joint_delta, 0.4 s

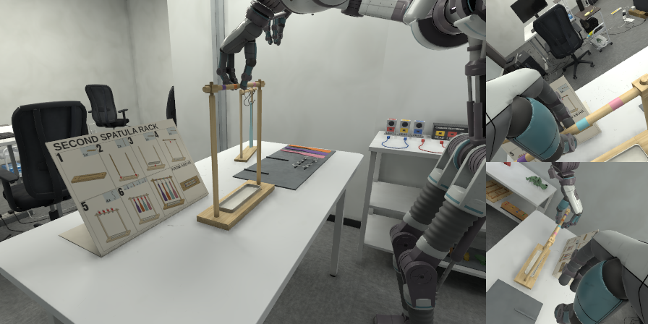R joints 126 52 -105 103 124 -59 -30, 635 -131 547, -1 0 -100, 25 97 0, 29, tips 21 33 153, 33 83 154, 9 83 154. L joints 95 65 -83 115 67 -64 40, 669 270 391, -2 0 -100, -97 25 2, 8, tips 21 -45 153, 29 -73 154, 6 -73 154. Torso joints 551. Base. Camera 420 1089 420, 27 -91 -30, -96 -28 -1

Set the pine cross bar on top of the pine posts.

R500500500500500500500501t500500500i500500500m500500500 L491500498500492507503492t501481493i500512495m500506497 B500500500
